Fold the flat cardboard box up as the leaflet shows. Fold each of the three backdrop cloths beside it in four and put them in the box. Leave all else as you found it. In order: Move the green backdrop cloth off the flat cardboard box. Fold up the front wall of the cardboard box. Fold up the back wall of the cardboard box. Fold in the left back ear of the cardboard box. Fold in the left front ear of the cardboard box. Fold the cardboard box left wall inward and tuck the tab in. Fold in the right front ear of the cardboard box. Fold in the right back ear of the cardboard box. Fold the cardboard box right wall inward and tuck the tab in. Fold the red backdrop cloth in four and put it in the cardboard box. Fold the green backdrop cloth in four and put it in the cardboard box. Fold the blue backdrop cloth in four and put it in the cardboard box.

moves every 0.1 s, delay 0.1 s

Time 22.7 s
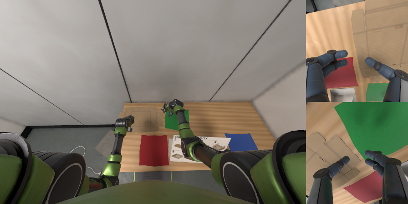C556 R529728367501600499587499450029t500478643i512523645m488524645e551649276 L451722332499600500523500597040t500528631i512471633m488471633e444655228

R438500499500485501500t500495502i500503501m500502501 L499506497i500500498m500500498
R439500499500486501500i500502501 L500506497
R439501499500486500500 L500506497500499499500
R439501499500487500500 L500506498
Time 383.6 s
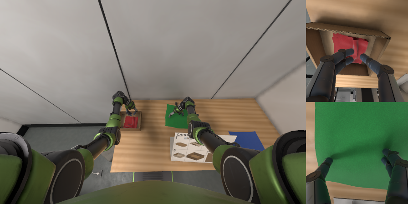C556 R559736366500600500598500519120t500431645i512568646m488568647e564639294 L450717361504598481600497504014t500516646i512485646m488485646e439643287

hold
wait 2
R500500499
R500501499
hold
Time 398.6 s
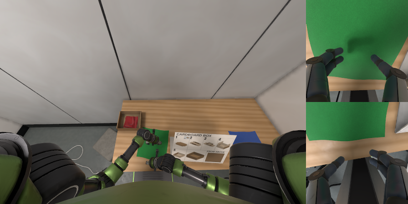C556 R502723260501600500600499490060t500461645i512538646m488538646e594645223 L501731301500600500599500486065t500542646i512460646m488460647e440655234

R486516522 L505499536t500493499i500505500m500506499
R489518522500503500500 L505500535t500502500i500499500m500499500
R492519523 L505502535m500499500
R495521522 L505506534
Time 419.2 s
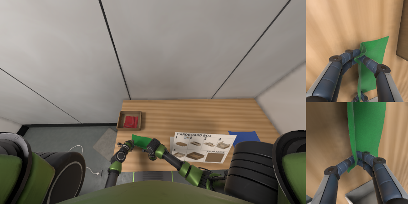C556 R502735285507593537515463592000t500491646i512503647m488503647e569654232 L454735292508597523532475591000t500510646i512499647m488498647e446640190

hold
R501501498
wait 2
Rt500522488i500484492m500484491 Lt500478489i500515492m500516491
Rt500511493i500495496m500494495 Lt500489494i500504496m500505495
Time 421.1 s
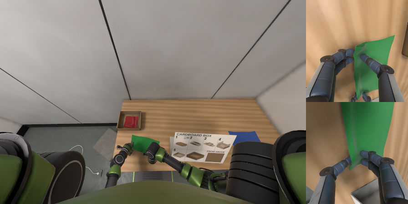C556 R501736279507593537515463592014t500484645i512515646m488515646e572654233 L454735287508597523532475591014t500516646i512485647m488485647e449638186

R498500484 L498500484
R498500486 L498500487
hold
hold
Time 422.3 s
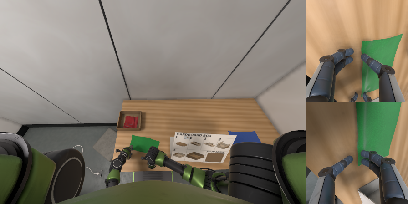C556 R500734273507593536516464592029t500476645i512522646m488522646e574653233 L453734281508597522533477591027t500523646i512479647m488479647e454635183

R499480492494507501500t500488500m500512500 L501480503496506501500
R499479493493509502500 L501479507496507502500
R499480494493511502500 L501480512496508502500
R499483496494511502500 L502482515497508502500
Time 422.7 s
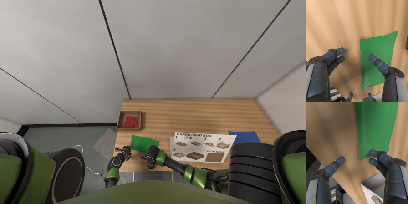C556 R500728270507596529524471593059t500461646i512537646m488537647e575653232 L453728282507598517540481590059t500538646i512463647m488462647e454635183

R499487498496510501500 L502486515497507501500
R499490499497508501500 L502490513498505500500
R500494500498506500500 L502494509499503500500
R500497500499503500500
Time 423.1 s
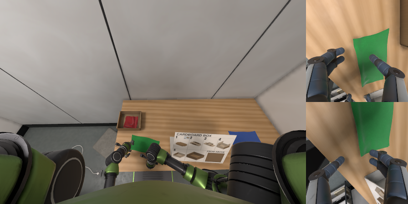C556 R500724269509597523534475591060t500461646i512538646m488538647e575653231 L454724287507599514546484587060t500539646i512462647m488462647e453637185

L501499501
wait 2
L500500500
hold
L501500501
hold
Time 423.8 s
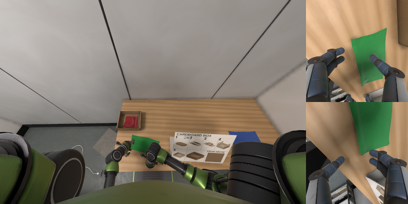C556 R500724269509597522535476590060t500461646i512538646m488538647e575653231 L454723287507599514547484587060t500539646i512462647m488462647e452637186

hold
hold
R499499499499503501500 L502500505499503500500
R497498499499507502500 L504499510498507500500
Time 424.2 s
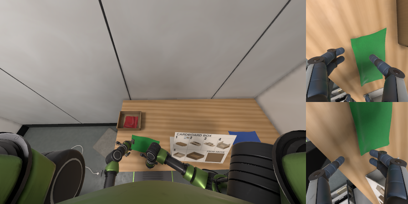C556 R500724269509597522535476590060t500461646i512538646m488538647e575653231 L454723287507599514547484587060t500539646i512462647m488462647e451637186

R494498500498513503500 L508498516496512500500
R491497501498517503500 L512498521495516501500
R488497502498520504500 L514498523495519501500
R487497502498520504500 L516498524495520501500
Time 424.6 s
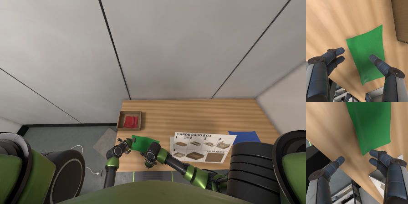C556 R498723269509598519549479585060t500461646i512538646m488538647e575653231 L457723293508599509558488580060t500539646i512462647m488462647e448643194

R487498503498521505500 L517498522495520500500
R487499503499521505500 L517498521495520500500
R486499504499521505500 L518498520495519501500
R486499505500521505500 L518499518495520501500
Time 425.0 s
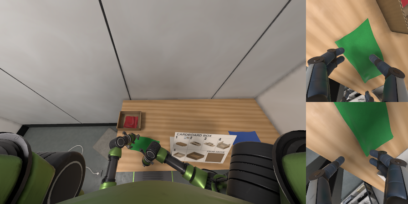C556 R493722270509598515568483571060t500461646i512538646m488538647e574653231 L462723299509600502575492566060t500539646i512462647m488462647e445648205

R486499506500521506500 L518499517495520501500
R486500507501521506500 L518500515495520501500
R486500508502521505500 L518500513495520501500
R486501509502522505500 L518500511495520501500
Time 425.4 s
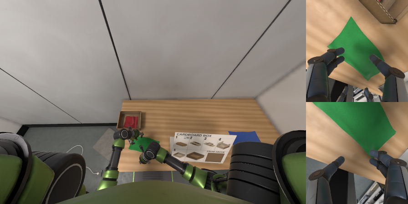C556 R489722272506599513584487553060t500461646i512538646m488538647e574653231 L468723305506600494588497548060t500539646i512462647m488462647e443652216

R486502511503522505500 L518501509495519501500
R486503512503521505500 L518502508495519501500
R487504513504521504500 L517504506495519501500
R488505513504521504500 L516505504495520501500
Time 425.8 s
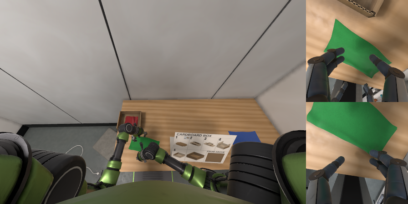C556 R484723276505599515595491531060t500461646i512538646m488538647e573654233 L473723308503599488596501528060t500539646i512462647m488462647e442655226

R489507514504521504500 L515507503495520501500
R490509514504521503500 L515508501495520501500
R490510515505521503500 L514510500495520501500
R491512515505521502500 L513512500495520501500
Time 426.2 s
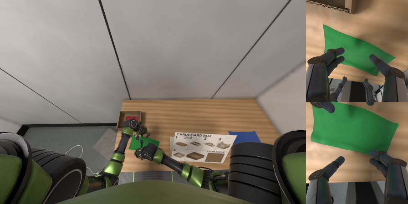C556 R481725280505598518599493507060t500461646i512538646m488538647e571654234 L478726308498598482600503506060t500539646i512462647m488462647e443656235

R492517514505520502500 L511518499496519502500
R494523513504518501500 L509523498497518502500
R496524509503513501500 L506524498498513501500
R499521505 L503520498
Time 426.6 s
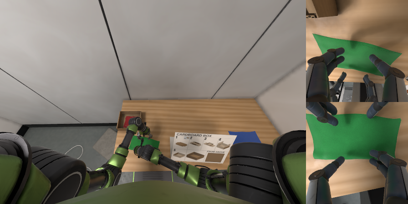C556 R478731285508597521599495485060t500461646i512538646m488538647e567655237 L482732308492597479599505485060t500539646i512462647m488462647e445656243

R500513501 L501513498
hold
hold
hold
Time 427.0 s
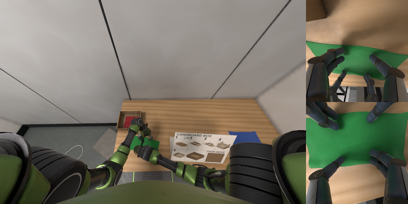C556 R478736286509597521598495481060t500461646i512538646m488538647e566655237 L482736308491597479598505480060t500539646i512462647m488462647e446656244

L500500500
hold
R500500500
R500502500 L500501499
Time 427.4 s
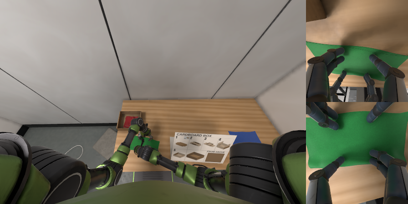C556 R478736286509597521598495481060t500461646i512538646m488538647e566655237 L482736308491597479598505480060t500539646i512462647m488462647e446656244

R500503500 L500502498
R500503500 L500503498
R501503500 L500503498
R501503500
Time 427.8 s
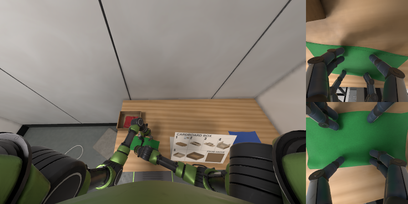C556 R478737286508597521598496481060t500461645i512538646m488538647e565655237 L482737308491597479598504481059t500538646i512462647m488462647e446656245

R501504500 Lt500501500
hold
R501503499 Lt500502500
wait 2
Rt500498500 Li500501500
Lt500502500
Lt500503500
Rt500503500i500496500m500496500 Lt500497500i500504500m500504500
Rt500505500i500495500m500495500 Lt500495500i500505500m500505499
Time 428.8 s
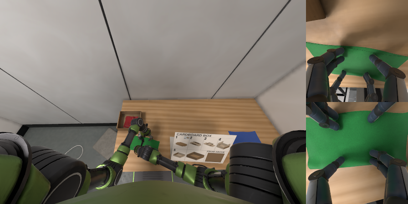C556 R478737287508597522598496481059t500462645i512537646m488538646e565655237 L482737308492597479598504481059t500538645i512462646m488462647e446656245

hold
R502503499499500499500i500495500m500495500 Lt500495500i500505500m500505500
Rt500505500i500495500m500495500 Lt500495500i500505500m500505500
R502503499500500498500 L499502498500500501500i500505500
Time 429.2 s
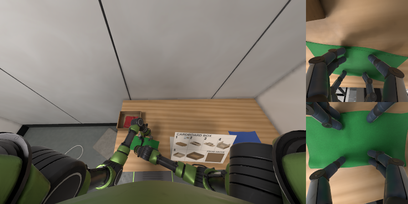C556 R478737287508597521598496481051t500464645i512531646m488534646e565655238 L482737308491597479598504481051t500535645i512466646m488468646e446656245

R502503499500500498500i500495500m500495500 Lt500495500i500505500m500505500
Rt500504500i500495500 Li500505500m500505500
R502503499t500504500m500495500 L500502499500500502500t500495500i500505500m500505500
R502503499499500498500i500496500 Li500505500m500505500
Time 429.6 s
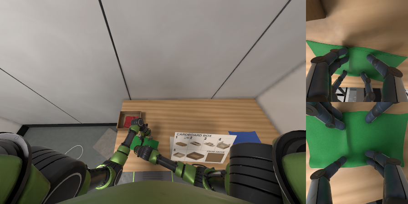C556 R477737287509597521598495481045t500467645i512526646m488530646e565655238 L482737308491597479598505481043t500531645i512470646m488474646e446656245

Rt500504500i500496500m500495500 Lt500495500i500505500m500505500
R502503499499500497500t500504500i500496500m500496500 L499502499500500502500i500505500m500505500
Ri500496500m500496500 Lt500496500i500505500m500505500
R502503499500500497500t500499500i500496500m500496500 L499502498500500503500t500496500i500505500m500505500
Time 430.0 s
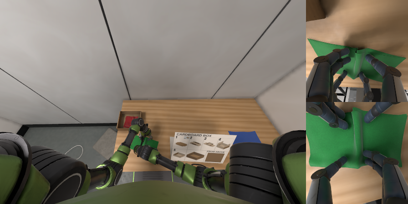C556 R477737287510597521598494481039t500468645i512522646m488525646e564655238 L482737308490597479598506481034t500528645i512475646m488479646e446656245

R502504499500500497500i500496500m500496500 Lt500496500i500505500m500505500
R502504499499500497500i500496500m500496500 Lt500496500i500505500m500505500
R502503499499500497500i500496500m500496500 L499502499500500502500t500496500i500505500m500505500
Ri500496500m500496500 Lt500496500i500505500m500505500
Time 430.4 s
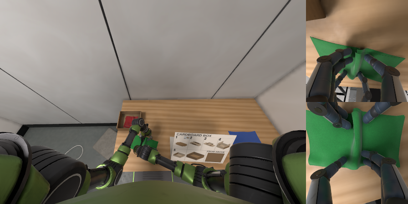C556 R477737287511597521598493481035t500467645i512517646m488521646e563655238 L482737308488597479598508481025t500525645i512481646m488485646e446656245

Ri500496500m500496500 L498502499t500496500i500505500m500505500
Rt500499501i500496500m500496500 Lt500496500i500505500m500505500
Ri500496500m500496500 Lt500496500i500505500m500505500
R502503499i500496500m500496500 Lt500496500i500505500m500505500
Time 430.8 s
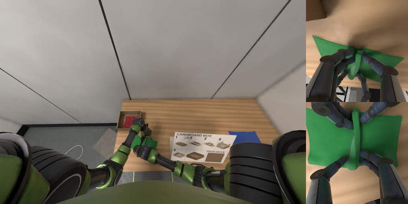C556 R477737287512597521598492481031t500467645i512513646m488517646e563655238 L482737308487597479598509481016t500521645i512486647m488491647e446656245

Ri500496500m500496500 Lt500496500i500505500m500505500
Ri500495500m500496500 Lt500496500i500505500m500505500
Ri500495500m500496500 L500503498t500496500i500505500m500505500
Ri500495500m500495500 Lt500496501m500505500
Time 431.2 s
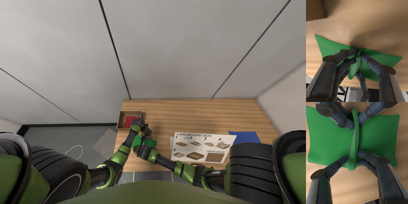C556 R478737287512597521598492481026t500467645i512508647m488512646e563655238 L482737308487597480598509481007t500517645i512490646m488496647e446656245

Ri500495500m500495500 Lt500496501i500504501
Ri500495500m500495500 Lt500496501i500499501
Ri500495500m500495500 Lt500494500
Rm500495500 Lt500493499
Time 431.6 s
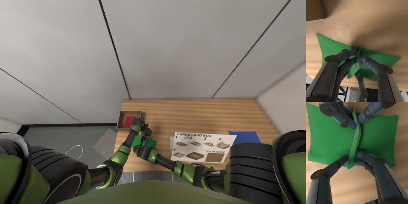C556 R478737287512597521598492481021t500467645i512503647m488507647e563655238 L482737308487597480598509481003t500514646i512491647m488497648e446656245

Rm500495500 Lt500493499
R501503499m500495500 Lt500493497i500505498m500507497
Rt500505499i500496498m500497498 Lt500485493i500512496m500514494
Rt500514497i500490495m500492495 Lt500478488i500518492m500520490
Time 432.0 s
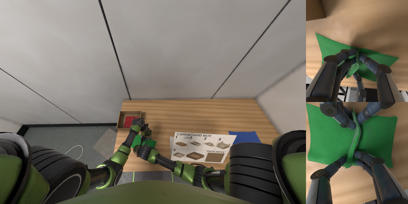C556 R477736287512597520598492481018t500466645i512500646m488502646e563655238 L482737308487597479598509481001t500512646i512491646m488497648e446656245

Rt500522494i500484492m500487492 Lt500477487i500518492m500521489
Rt500521494i500486492m500487493
Rt500516495i500490494m500489495
hold
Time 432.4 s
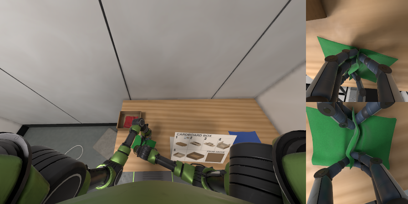C556 R478737287513597520598491481000t500478643i512494644m488496642e563655238 L482737308487597479598509481000t500511645i512493646m488497648e446656245

Rm500489495
Rt500515495
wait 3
R500500499 L499501499
R501495499 L499496499
R502488499 L499490499
R503478499501500501500 L500479499500499499500
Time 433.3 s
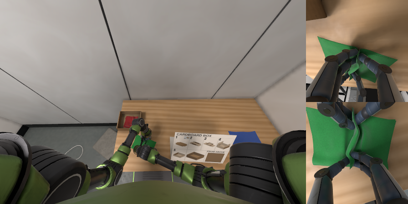C556 R478737286513597520598491481000t500478643i512494644m488495643e563655238 L482736308487597479598509481000t500511645i512494646m488497648e446656245

R503470499501500502500t500509497i500493496m500494497 L500470499500499498500t500483492i500511496m500516492
R503465499501500503500t500503500i500498499m500498500 L500465499500499497500t500489496i500506498m500511495
R503464499 L500463499
R503463499501500502500 L500463499499500498500t500486494i500508496m500513493
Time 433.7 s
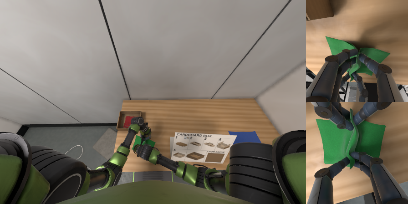C556 R479727286511597521598493481000t500478643i512495644m488495644e568655236 L482727308489597479598507482000t500512646i512494646m488497648e445656241

R502463500500500502500 L499463500499500498500t500484492i500510495m500515492
R501464502500499502500 L498464502499499498500t500486494i500508497m500513494
R500464504t500504499 L497464504t500484493i500510496m500515493
R500465505501498501500 L495464507499498498500t500486493i500509496m500514493
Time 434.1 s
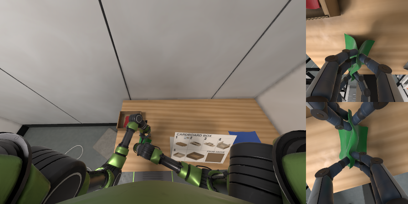C556 R479715287508597521598496482000t500478644i512496644m488495644e570654235 L482715308492597479598504482000t500512646i512494646m488497648e444656241

R500466506501498501500 L495465508t500489495i500507497m500511495
R500471506500498501500 L495471507500498498500
R500477505500498501500 L496477505500498499500
R500485503 L497486503
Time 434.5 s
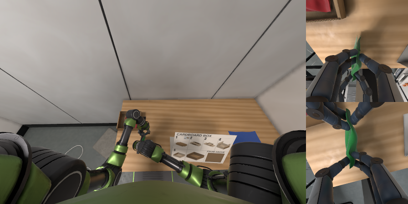C556 R479705289506597522599497484000t500478644i512496644m488495644e570654234 L480705311494597478599502484000t500512645i512494646m488497648e445656242

hold
hold
hold
hold
